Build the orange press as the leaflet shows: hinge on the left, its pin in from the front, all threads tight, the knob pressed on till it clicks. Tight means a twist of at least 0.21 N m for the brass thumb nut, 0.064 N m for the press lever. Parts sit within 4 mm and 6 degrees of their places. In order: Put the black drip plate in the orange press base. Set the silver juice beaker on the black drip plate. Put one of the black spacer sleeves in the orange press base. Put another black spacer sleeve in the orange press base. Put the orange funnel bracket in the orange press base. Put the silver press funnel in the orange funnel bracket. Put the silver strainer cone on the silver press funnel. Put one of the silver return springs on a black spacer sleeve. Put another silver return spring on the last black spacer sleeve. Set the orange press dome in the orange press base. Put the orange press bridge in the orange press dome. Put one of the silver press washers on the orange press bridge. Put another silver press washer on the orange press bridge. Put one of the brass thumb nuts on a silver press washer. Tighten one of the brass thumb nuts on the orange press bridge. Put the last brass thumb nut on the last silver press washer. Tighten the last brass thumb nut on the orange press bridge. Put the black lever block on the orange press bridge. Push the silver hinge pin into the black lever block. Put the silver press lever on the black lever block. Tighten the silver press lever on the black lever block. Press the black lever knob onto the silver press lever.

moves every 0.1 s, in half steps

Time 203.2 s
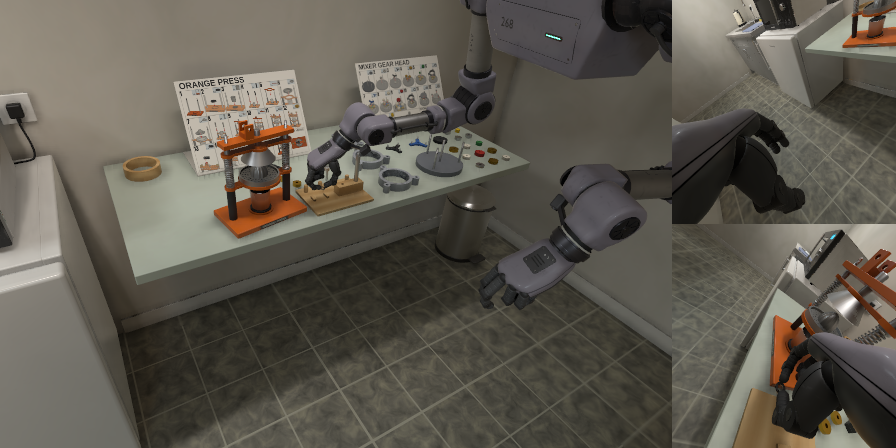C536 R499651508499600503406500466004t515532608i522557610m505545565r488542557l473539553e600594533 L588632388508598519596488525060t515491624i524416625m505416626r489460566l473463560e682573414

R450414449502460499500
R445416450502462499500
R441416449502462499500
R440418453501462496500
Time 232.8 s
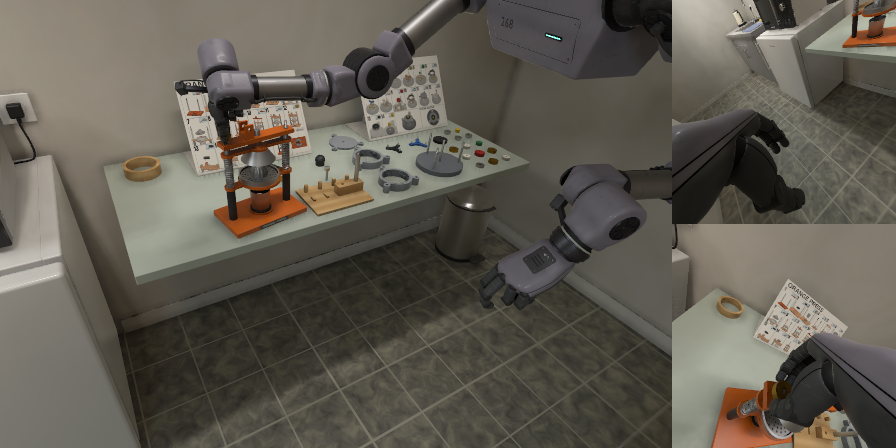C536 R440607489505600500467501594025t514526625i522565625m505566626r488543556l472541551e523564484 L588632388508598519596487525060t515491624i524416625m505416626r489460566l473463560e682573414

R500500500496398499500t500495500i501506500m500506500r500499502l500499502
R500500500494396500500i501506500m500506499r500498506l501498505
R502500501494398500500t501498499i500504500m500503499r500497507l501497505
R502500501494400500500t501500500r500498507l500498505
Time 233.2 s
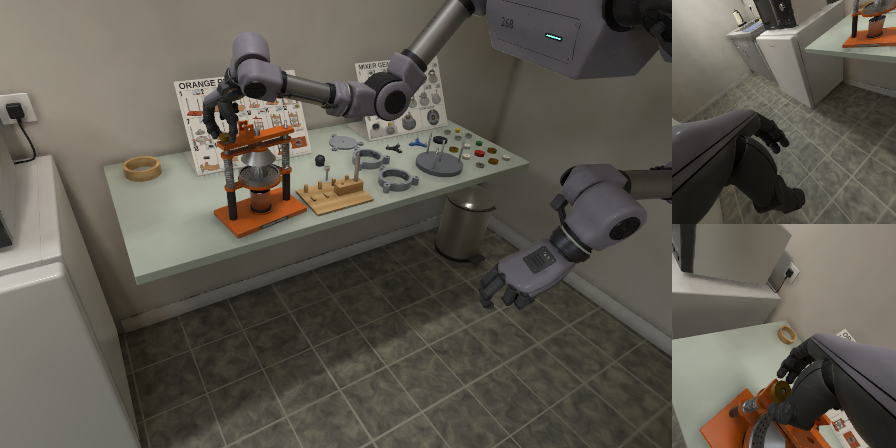C536 R440607488506600501411505546034t515522624i523571625m505572625r489540562l473538556e535579492 L588632388508598519596487525060t515491624i524416625m505416626r489460566l473463560e682573413

R500500500494398500500t501501500m500499500r500499505l500499504
R499500502494396500500
R500500500494396498500
R500500500494398498500l500500501
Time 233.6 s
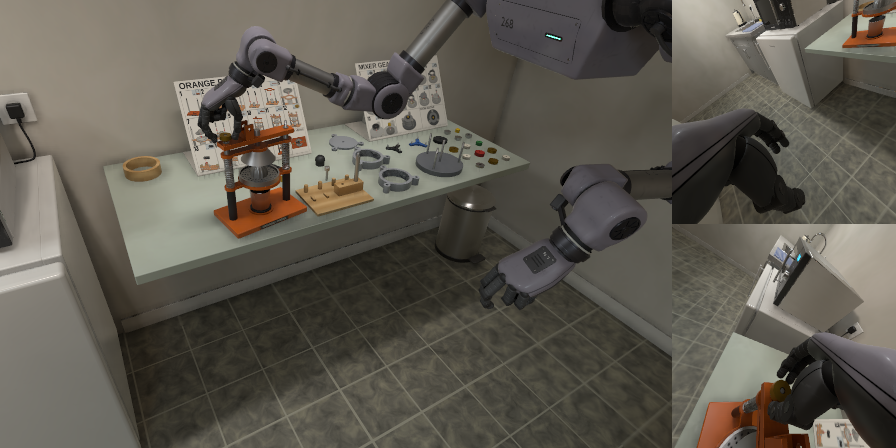C536 R440608488505600502404506471033t515523624i523571625m505571625r489540566l473538559e536583506 L588632388508598520596487525060t515491624i524416625m505416626r489460566l473463560e683573413

R500498500492400498500
R500498500492398498500
R500498500492398498500
R500498500492398498500
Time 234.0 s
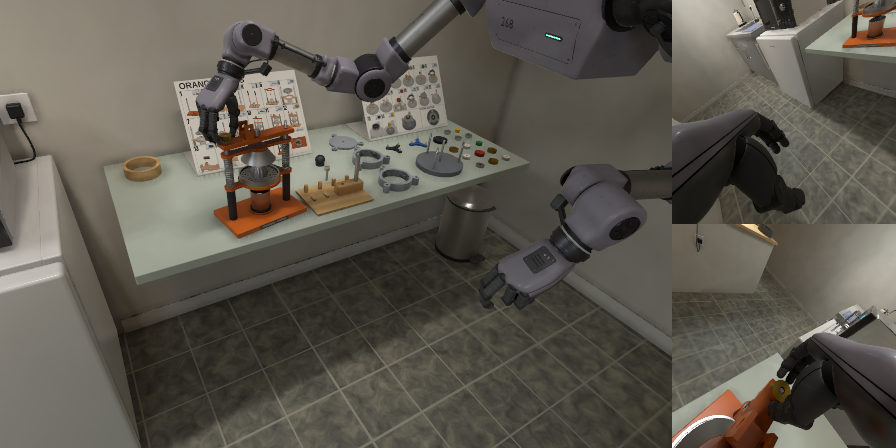C536 R440607488504600502450504413033t515523624i523571625m505571625r489540566l473537560e527577518 L588632388508598519596488525060t515491624i524416625m505416626r489460566l473463560e683573413

R499498502493400496500
R499498502493408496500
R499498502495422497500
R500498500496430499500
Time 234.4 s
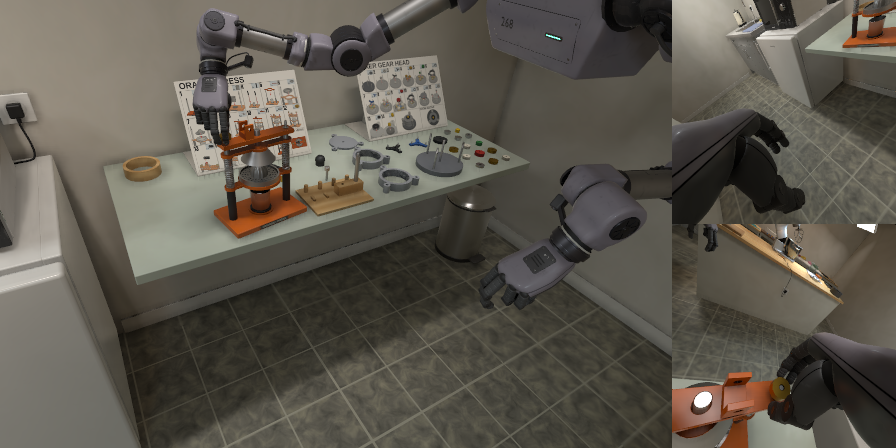C536 R440608489505600501513501401033t515523624i523571625m505571625r489540566l473537560e513561515 L588632388508598519596488525060t515491624i524416625m505416626r489460566l473463560e682573414

R502496501497442503500
R504494501497458510500
R503498503498478508500
hold
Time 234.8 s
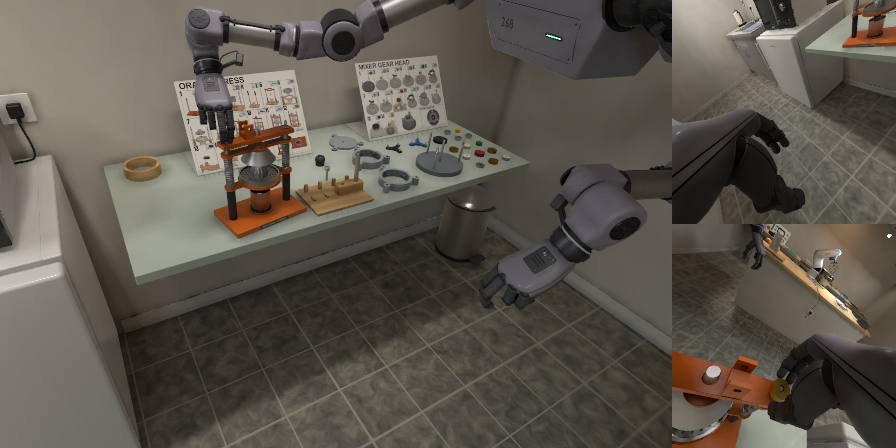C536 R440607489500600500538500407033t515523624i523571625m505571625r489540566l473537560e507551510 L588632388508598519596487525060t515491624i524416625m505416626r489460566l473463560e682573414

hold
R500500500
Rt500502500i500499500m500499500
Rt500505500i500496500m500496500
R500500500500502500500t500505500
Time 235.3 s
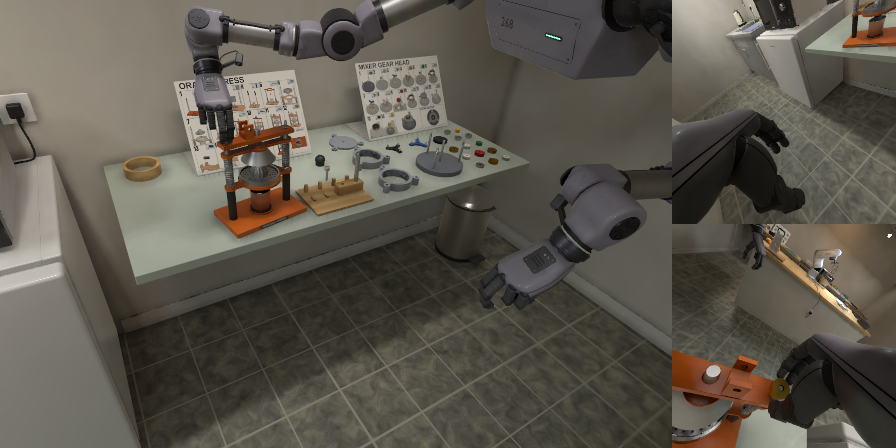C536 R440607489500600500537500407028t515526624i522569625m505569625r489540566l473537560e507551510 L588632388508598519596488525060t515491624i524416625m505416626r489460566l473463560e682573414

R500500500500504500500t500505500i500496500m500496500
Rt500505500i500496500m500496500
R500500500500502500500t500500499i500495500m500496500
R500500500500502500500t500499500i500501500m500496500
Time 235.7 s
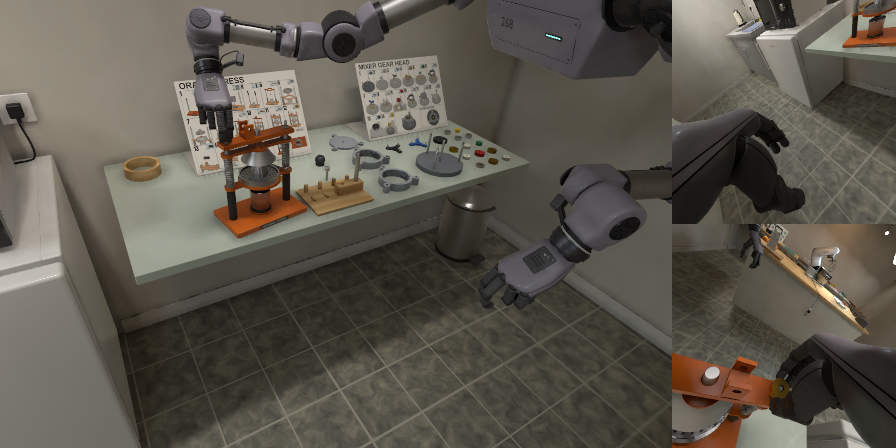C536 R440607489500600500536500407023t515527624i522566626m505564625r489540566l473537560e508552511 L588632388508598519596488525060t515491624i524416625m505416626r489460566l473463560e682573414

R500502500500504500500i500501500m500495500
R499502502500508500500t500504500i500497500m500499500
R499502502500532500500t501509498i499493499m500497499r500500499l500500498
R500502500500562500500t501512497i499492498m500496498r500500497
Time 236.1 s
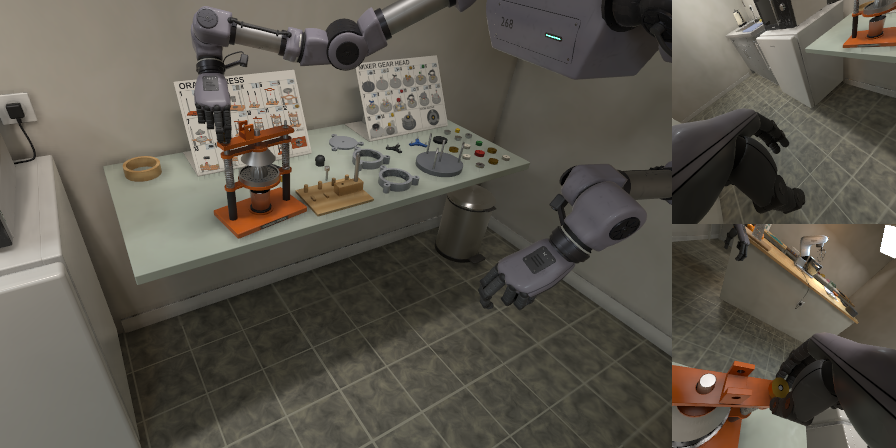C536 R440607489500600500520500402021t515529624i522566626m505563626r489540565l473538559e510557513 L588632388508598519596488525060t515491624i524416625m505416626r489460566l473463560e682573414

R502502501500582500500t501513496i499491497m500494497l500500497
R500500500500596500500t502514496m500494497r500500497
R501500498498604501500t503515495i499491497m500493497r500500497l500500498
R501500498498606501500t503516495i499490497l500500498
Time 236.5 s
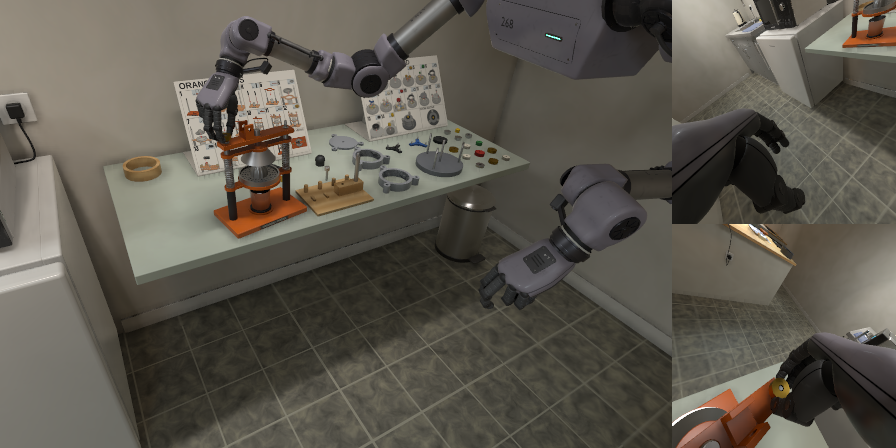C536 R440607489500600501459501409020t514529624i522565625m505562625r489540562l473537556e525575521 L588632388508598519596487525060t515491624i524416625m505416626r489460566l473463560e682573413

R499500498498604501500r500500497l500500498
R499500498499604502500r500501497l500500498
R499500498499604502500
R497498497500606500500m500495498r500501498l500501498
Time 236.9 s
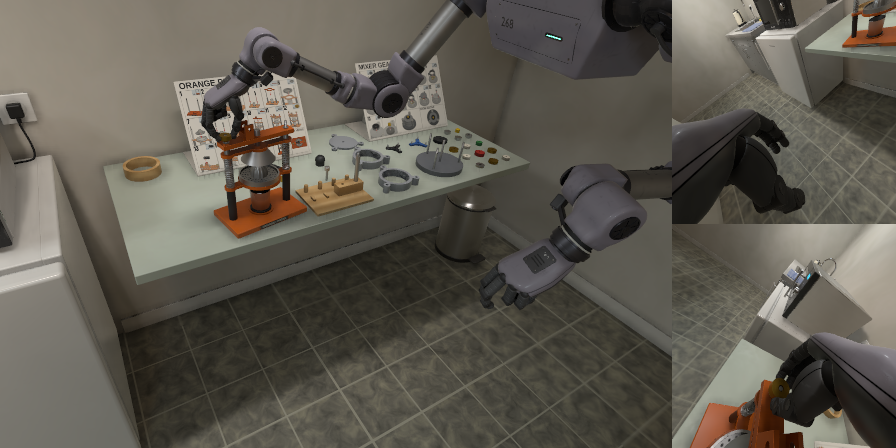C536 R440607489500600499404500473020t514528624i522564625m505562624r488541558l473538554e538584512 L588632388508598519596487525060t515491624i524416625m505416626r489460566l473463560e682573414

R497498497502604501500
R497498497502606501500i499492498r500501498l500501498
R497498497502606501500
R495498497502604501500
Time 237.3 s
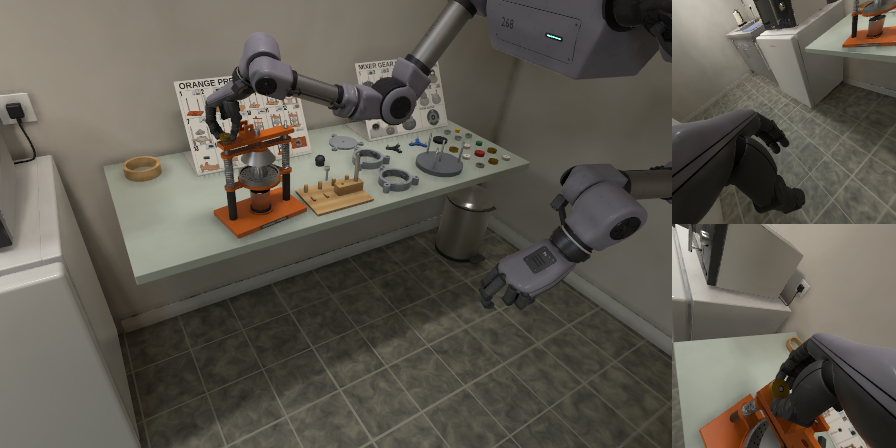C536 R441607489500600499412501548020t514528624i522564625m505561624r488542556l473539552e539583496 L588632388508598519596487525060t515491624i524416625m505416626r489460566l473463560e682573414

R495498497502606501500r500501500l500501499
R494498498502606501500
R494498498502608499500
R494498498502606499500t506518495l500501500
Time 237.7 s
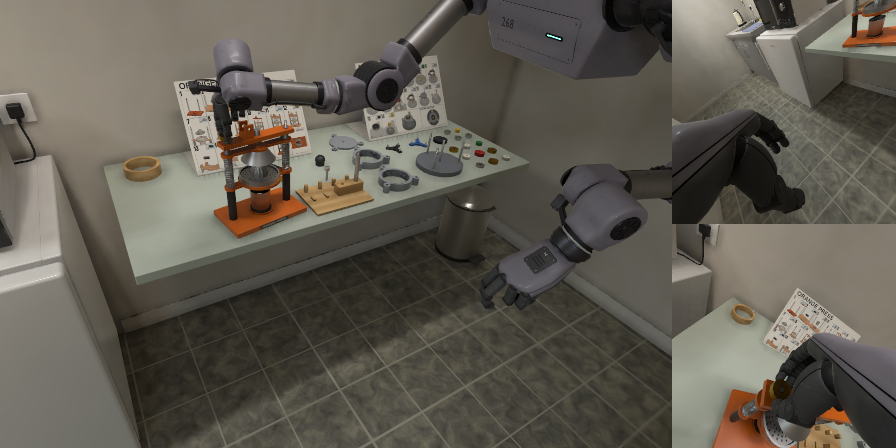C536 R441607489500600499472501596020t512528624i522563625m505562624r488543556l472540551e528571486 L588632388508598519596487525060t515491624i524416625m505416626r489460566l473463560e682573414

R494496498502590501500
R494496500502550501500
hold
Rt508518495
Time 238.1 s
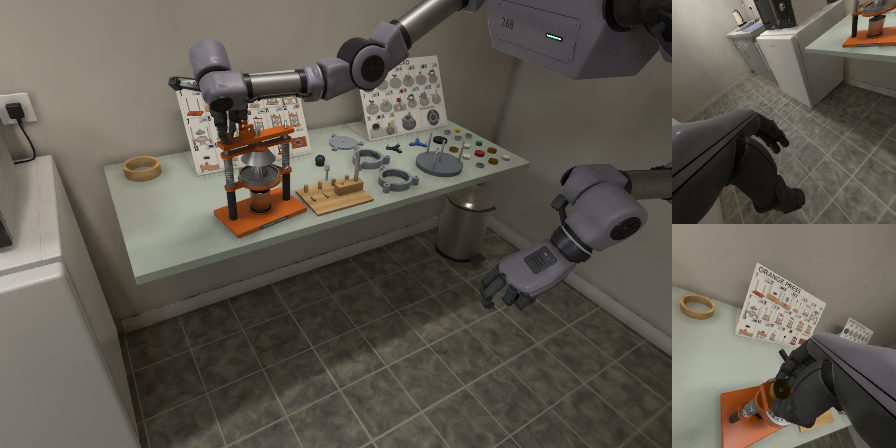C536 R441607489499600500504500600020t512528624i522563625m505562625r488543556l472540551e519559483 L588632388508598519596487525060t515491624i524416625m505416626r489460566l473463560e683573414

hold
Rt505511498i500496499m500497499
R493496502500498500500t500502500i500499500m500499500
R493496502500496500500t499500500i500501500m500501500
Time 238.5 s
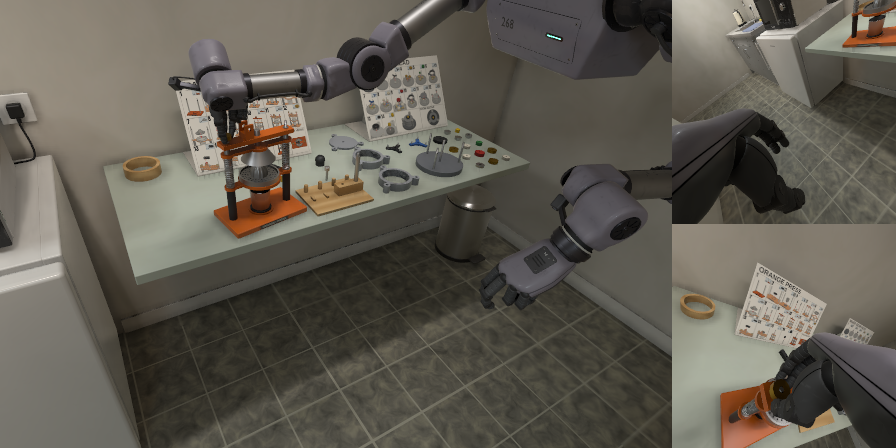C536 R441607489500600500503500600021t513527624i522564625m505562625r488543556l472540551e519559483 L588632388508598519596487525060t515491624i524416625m505416626r489460566l473463560e682573414

Rt499499500
R496500499500482500500i500501500m500501500
R498500499500444500500t501500500i500502500m500501500
R501502498500410500500t501497499i500504500m500504499
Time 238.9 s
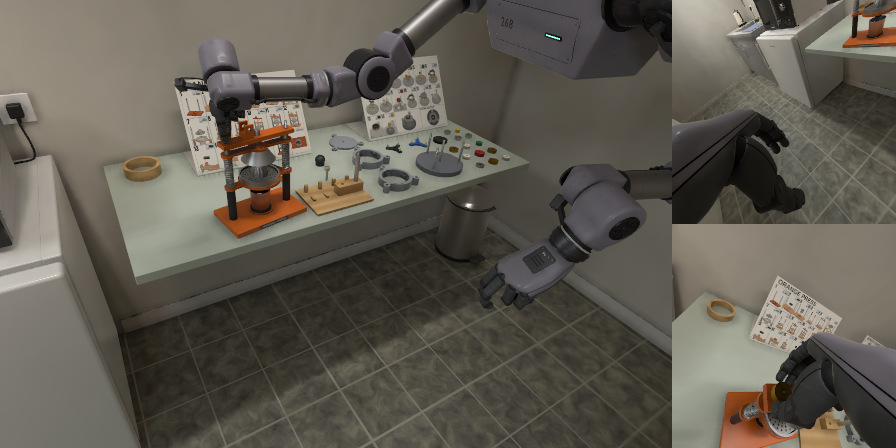C536 R440607489499600500476500597026t512525624i522566625m505565625r488543556l472540551e523565484 L588632388508598519596487525060t515491624i524416625m505416626r489460566l473463560e682573414

R502502499500398500500t502496499i501505500m500506499r500498504l500499503
R500500500500396500500t503497500m500506500r500499505l501498505
R500498500502398501500t503499501m500503501r500499505l501498506
R500500500502396501500t502501501i500501500r500499506l500499505
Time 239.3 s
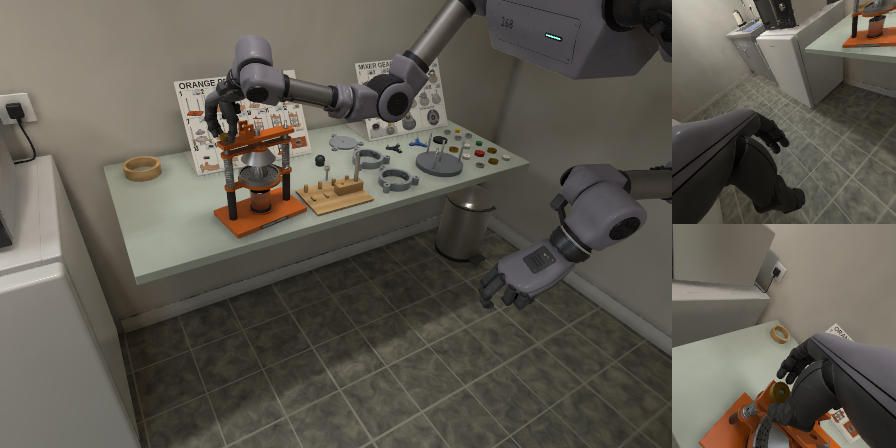C536 R440607489500600500416500554034t515521624i523570625m505571625r488541561l473538556e536580491 L588632388508598519596487525060t515491624i524416625m505416626r489460566l473463560e682573413

R501500498500396500500
R500500500500398500500r500499504l500500502
R500500500500398500500
R502500501498398499500
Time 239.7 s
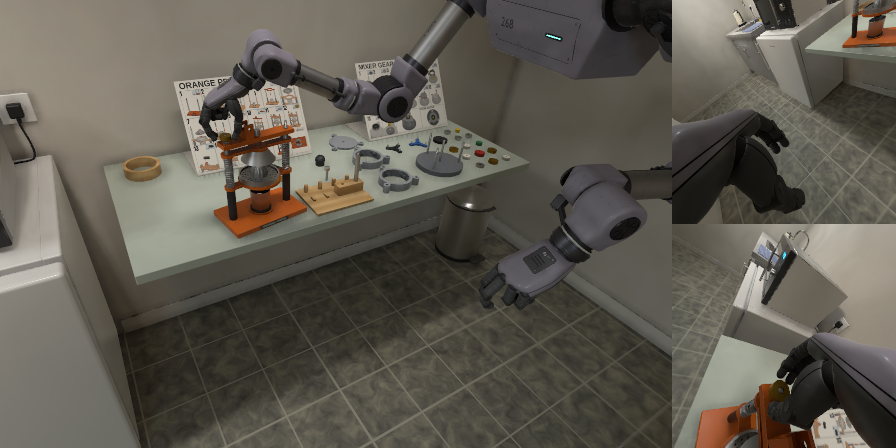C536 R440607489500600501402500481033t515523625i523570625m505571625r489540566l473538559e539585505 L588632388508598520596487525060t515491624i524416625m505416626r489460566l473463560e683573413

R500498500498396499500
R500500500498396499500
R500500500498396499500
R500498500499398498500
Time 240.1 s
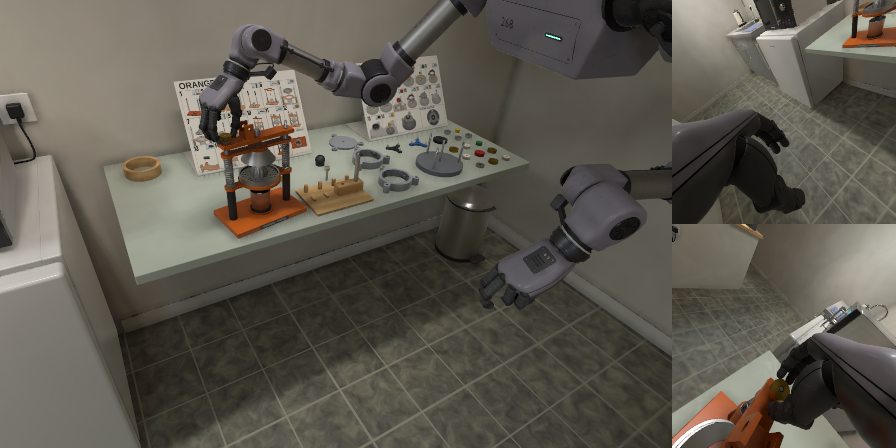C536 R440607489499600502443501418033t515523625i523570625m505571625r489540566l473538559e531580519 L588632388508598520596488525060t515491624i524416625m505416626r489460566l473463560e683573413

R500498500499396498500
R500498500497398497500
R499498502499400498500
R498496499498410499500
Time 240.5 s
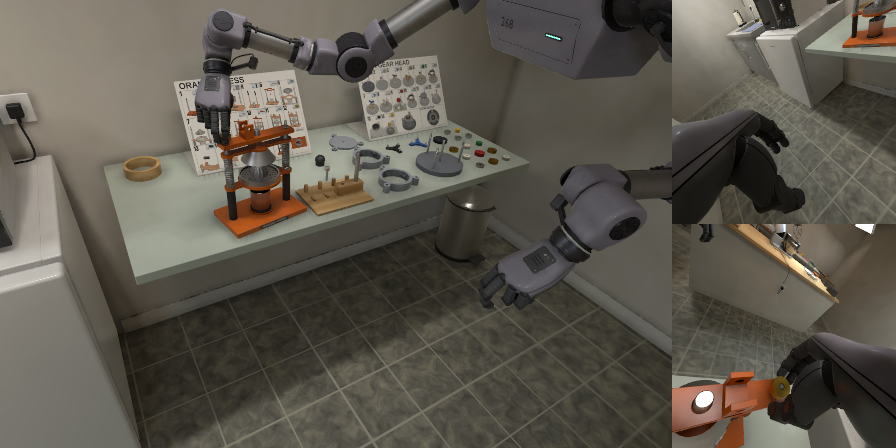C536 R440607489499600501512501401033t515523625i523570625m505571625r489540566l473538559e516565517 L588632388508598519596488525060t515491624i524416625m505416626r489460566l473463560e683573414

R501498496499432498500
R502498499501458498500
R502498499501482498500
hold
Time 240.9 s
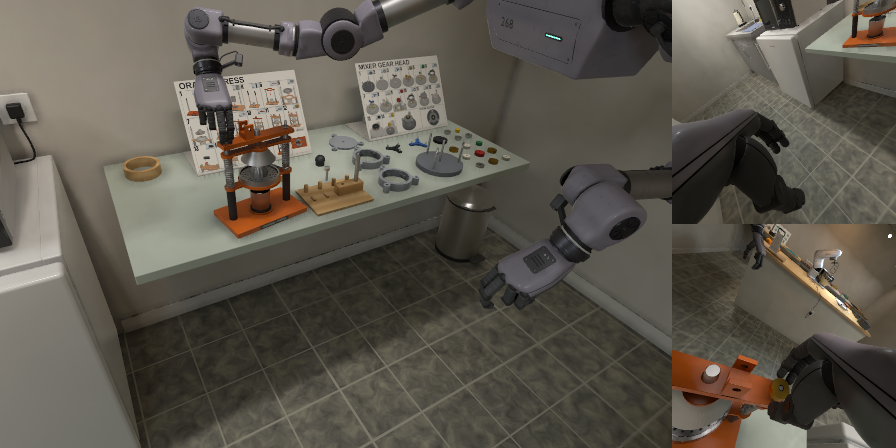C536 R440607489500600500538500407033t515523625i523570625m505571625r489540566l473538559e507551510 L588632388508598519596488525060t515491624i524416625m505416626r489460566l473463560e682573414

hold
R500500500500502500500t500502500i500499500m500499500
Rt500505500i500496500m500496500
R501500502500502500500t500506500i500495500m500495500
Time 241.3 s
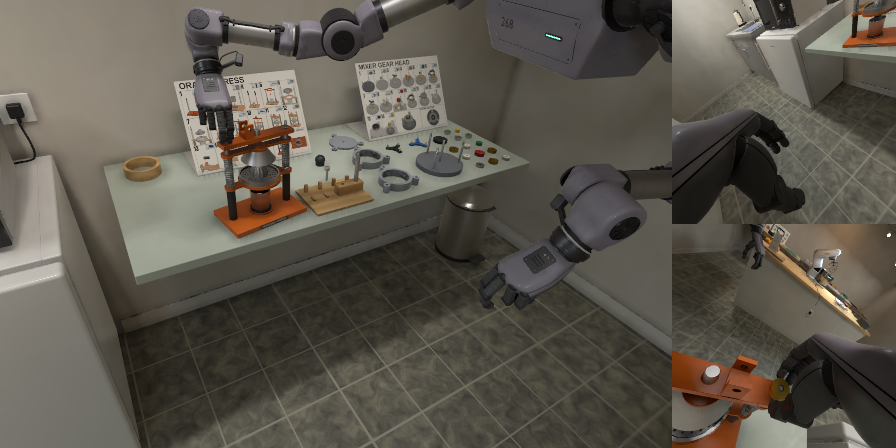C536 R440607489500600500537500407028t515525625i522568625m505569625r489540566l473538559e507551510 L588632388508598519596488525060t515491624i524416625m505416626r489460566l473463560e682573414

R500500500500504500500t500505500i500495500m500495500
R500502500500504500500t500505500i500499500m500495500
Rt500500499m500495500
R500500500500502500500m500495500
